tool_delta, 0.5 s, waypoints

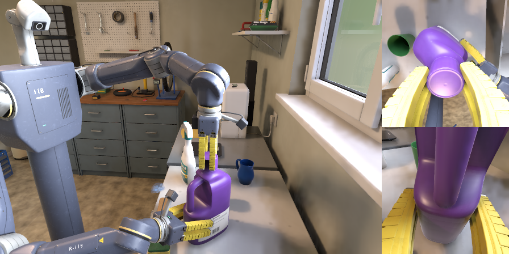R 21 548 612, 69 34 64, 68 -1 -73, 84. L 52 354 636, 0 100 0, -17 0 -99, 48. Camera 620, 0 36 93, 100 0 0

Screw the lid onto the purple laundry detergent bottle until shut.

R500500500503500499491 L499500503500500521489
